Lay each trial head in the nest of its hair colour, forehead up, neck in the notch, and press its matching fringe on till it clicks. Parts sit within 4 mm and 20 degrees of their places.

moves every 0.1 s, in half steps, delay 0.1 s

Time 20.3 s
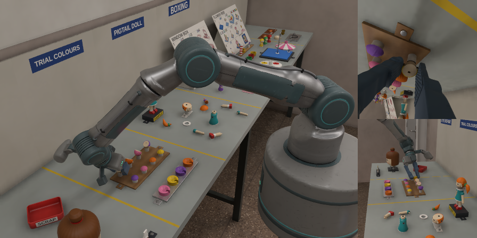C530 R444686475511578561405490529028e512576445

R504482500
R502474500
R508466498494494498500
R518458497488486492500
R536458493476472485500
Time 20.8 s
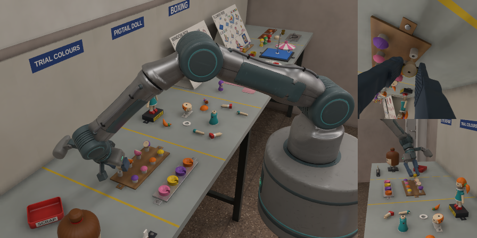C530 R445680475510580559404492527028e514573446

R552468486467456479500
R567480482459444479500
R573490478457438479500
R577498478457434483500
R577502476456432487500
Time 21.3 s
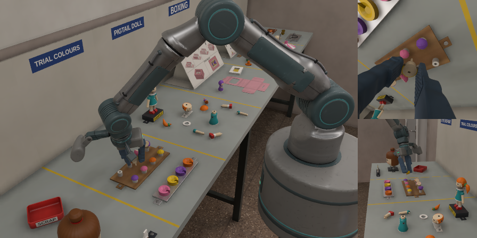C530 R460675470504593536403512481028e526551451

R579504476458432491500
R579506476460432495500
R575508476462432499500
R569508478466438505500
R557510482474450505500
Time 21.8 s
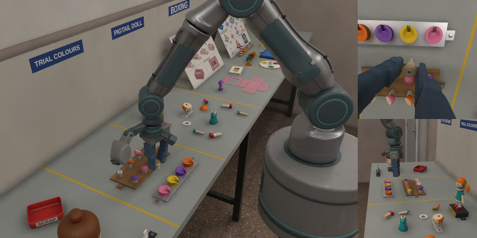C530 R479677464497600502433499425028e539537460

R546510485482464505500
R528506489490480502500
R516502494496492500500
hold
hold
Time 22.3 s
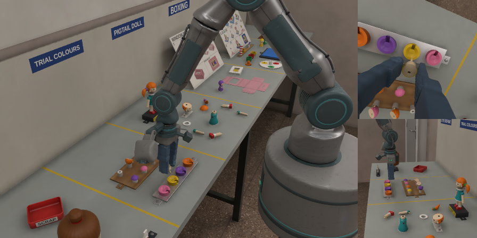C530 R487679461495599490452488413028e542534463

hold
hold
hold
R504496500
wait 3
R512502496498498502500
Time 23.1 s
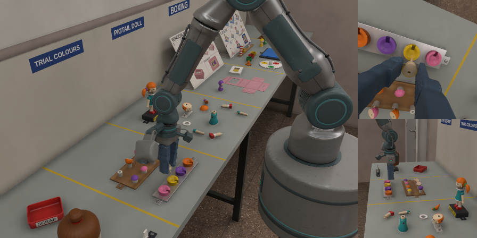C530 R487679461495599490452489413028e542534463

R522508491
R526516489500498502500
R522520489500498500500
R516522492
R508520498
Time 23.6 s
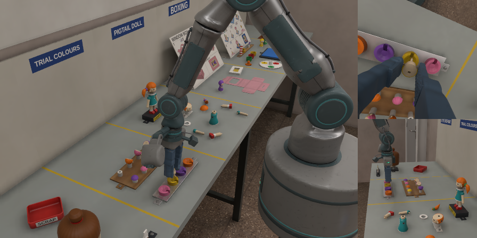C530 R492682459494599489453488412028e542535463

R504516500
R502512500
R502508500
R502504500500500500510
R502500500500500500505
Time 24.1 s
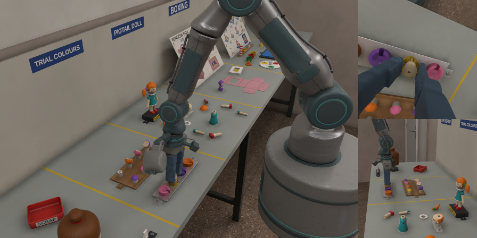C530 R492687458494599489453488412028e539537463

hold
hold
hold
hold
hold
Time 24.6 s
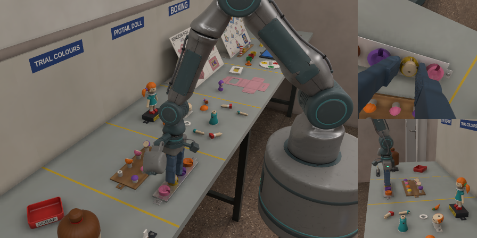C530 R492687458494599489453488412033e538538463

hold
R502496500
R502492498
R502480498
R500470506500502500500
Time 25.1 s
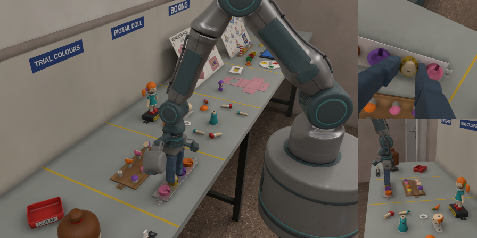C530 R492687458495599489453488412033e539537462

R489462536500518500500
R478462571502536498503
R469468603502550498500
R466480615502560496500
R464490621502564498500
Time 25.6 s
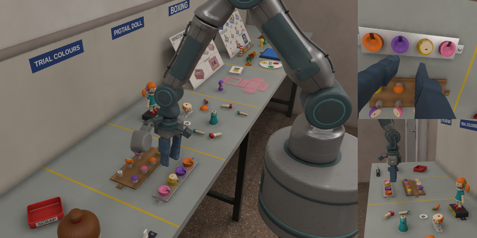C530 R487678474493599491431489428036e543534468

R466500619504562498500
R473514597504548500500
R482524567502530500500
R491518536502514502500
hold
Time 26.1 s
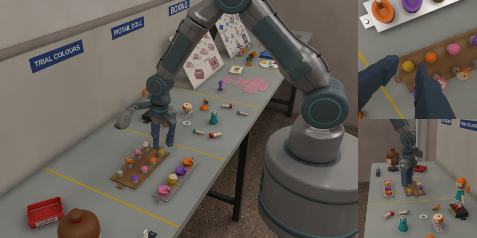C530 R479681498492600495408491463036e539540481

hold
hold
hold
hold
R500498498
hold
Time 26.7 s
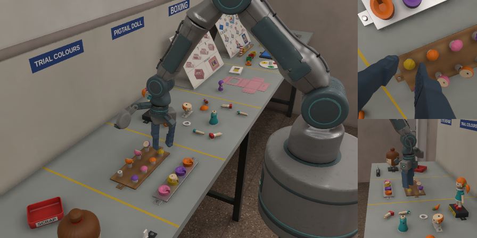C530 R479682498491600496408491463036e539541482

hold
R502498500
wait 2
R500512506500502498497
R498524510
R500528508
R502522500
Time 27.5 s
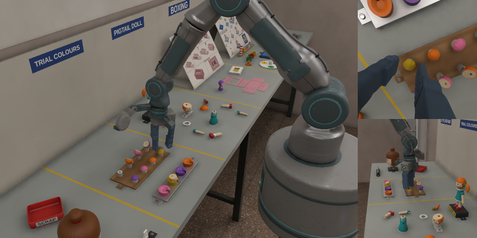C530 R479684499492600497407492464035e537543483

R504516498
R504510500502500502493
R504504500
R502500500500500500497
hold
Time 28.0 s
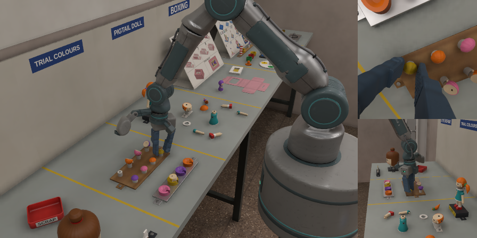C530 R479689499492600497407491464026e535545483

R502498500500500500495
hold
hold
R502494500
R502488500
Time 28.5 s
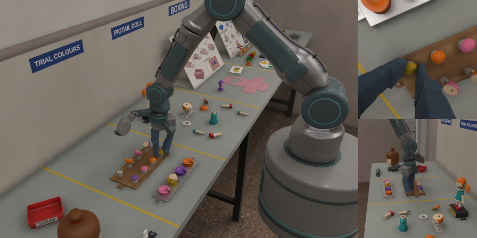C530 R479689499492600497407491464021e535545483

R502480500
R502472494500498500500
R505462468500484500500
R508454436500466500500
R513460408500454500500
